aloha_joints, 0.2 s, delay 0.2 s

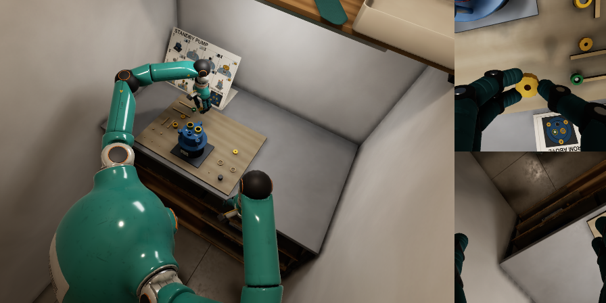R joints -5 140 77 104 -39 104 154, 325 -180 358, 0 0 -100, 0 100 0, 126, tips 0 -75 146, 12 74 147, -12 74 147. L joints 107 94 -74 88 -77 95 125, 513 444 158, 1 0 -100, -27 96 0, 14, tips 0 15 145, 12 -16 146, -12 -16 146. Torso joints 400. Base. Camera 72 -377 1145, 36 45 -82, 87 -49 11
[1.871, 1.634, -1.284, 1.527, -1.347, 1.651, 2.185, 0.11, 0.000, 0.015, 0.145, 0.012, -0.016, 0.146, -0.012, -0.016, 0.146, -0.094, 2.449, 1.335, 1.815, -0.675, 1.813, 2.689, 1.00, 0.000, -0.075, 0.146, 0.012, 0.074, 0.147, -0.012, 0.074, 0.147, 0.400, 0.000, 0.000, 0.000]

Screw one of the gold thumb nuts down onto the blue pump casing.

[2.040, 1.663, -1.294, 1.776, -1.251, 1.738, 2.796, 0.00, 0.000, 0.004, 0.141, 0.012, -0.005, 0.143, -0.012, -0.008, 0.144, -0.091, 2.450, 1.337, 1.811, -0.674, 1.816, 2.690, 1.00, 0.000, -0.075, 0.146, 0.012, 0.074, 0.147, -0.012, 0.074, 0.147, 0.399, 0.000, 0.000, 0.000]
